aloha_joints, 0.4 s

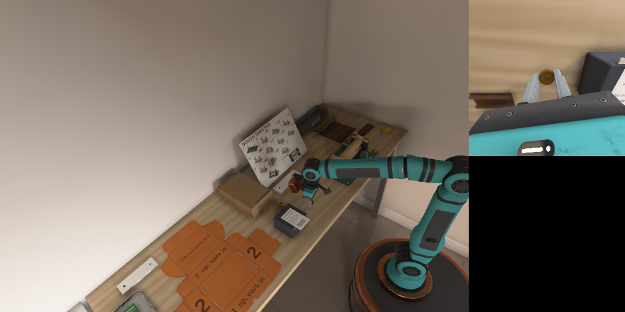R joints -2 -8 113 0 75 9, 567 23 53, 0 1 -100, 11 99 1, 29. Base. Camera 349 1047 1269, 39 -66 -64, -90 -41 -13
[-0.043, -0.141, 1.970, 0.007, 1.306, 0.149, 0.26, 0.000, 0.000, 0.000]

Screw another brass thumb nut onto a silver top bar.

[0.147, -0.201, 1.957, 0.007, 1.386, -0.799, 0.21, 0.000, 0.000, 0.000]
